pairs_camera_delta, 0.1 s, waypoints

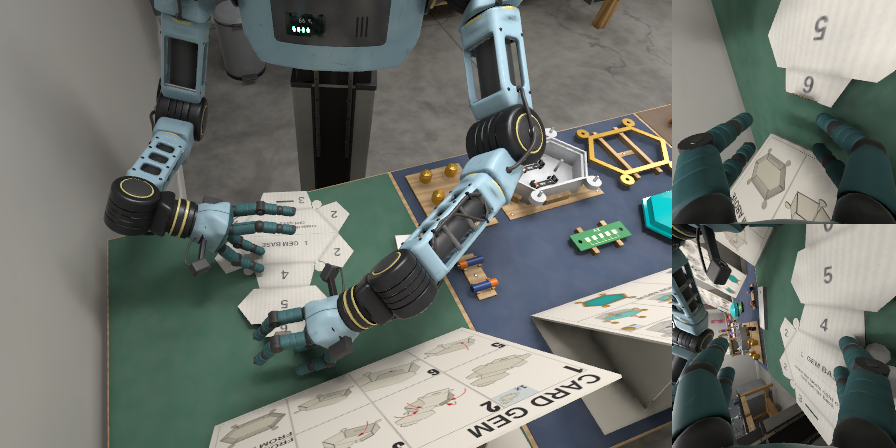R -111 29 682, 86 25 44, -50 54 67, 112, tips 19 -66 131, 19 66 131, -19 66 131, -19 -65 131. L -80 192 595, -74 53 41, 65 42 64, 65, tips 19 41 131, 19 -40 131, -19 -40 131, -19 40 131. Base. Camera 654, 2 -57 -82

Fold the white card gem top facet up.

R: position x=+0 y=+4 z=+6 grip=-1 index index_x=+0 index_y=+0 index_z=+0 middle middle_x=+0 middle_y=+0 middle_z=+0 ring ring_x=+0 ring_y=+0 ring_z=+0 | L: position x=-4 y=+4 z=+6 rotation rx=-1.1 ry=+1.0 rz=+1.1 grip=-1 thumb thumb_x=-1 thumb_y=+0 thumb_z=+0 index index_x=+0 index_y=+0 index_z=+0 middle middle_x=+0 middle_y=-1 middle_z=+1 ring ring_x=+0 ring_y=+0 ring_z=+0 | base forward=+0 left=+0 turn_left=+0.0
